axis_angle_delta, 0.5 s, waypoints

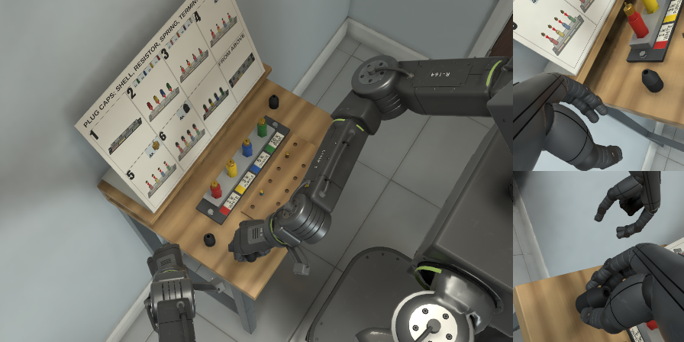R 380 173 78, 0 1 -100, 82 58 1, 17, tips 12 26 105, 21 55 106, 5 56 105, -8 34 53, -17 33 47. L 484 277 78, -1 -1 -100, -82 58 0, 36, tips 13 -15 105, 20 -63 106, 5 -63 106, -8 -34 55, -18 -32 50. Base. Camera 187 399 1189, 24 -32 -92, -83 -56 -2

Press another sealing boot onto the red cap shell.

right position: 6.5 -8.8 6.1; rotation: -0.19 0.06 -0.98 2.3; gripper: 0.2; thumb: 0.1 1.1 -0.3; index: -0.1 -0.7 -0.2; middle: 0.0 -0.5 -0.2; ring: 0.0 0.0 -0.3; little: 0.0 0.0 -0.3
left position: 0.0 -8.6 -0.1; rotation: 0.66 0.00 -0.75 0.6; gripper: 3.6; thumb: 0.0 0.0 0.0; index: 0.0 0.0 0.0; middle: 0.0 0.0 0.0; ring: 0.0 0.0 0.0; little: 0.0 0.0 0.0
base: 0.0 0.0 0.0
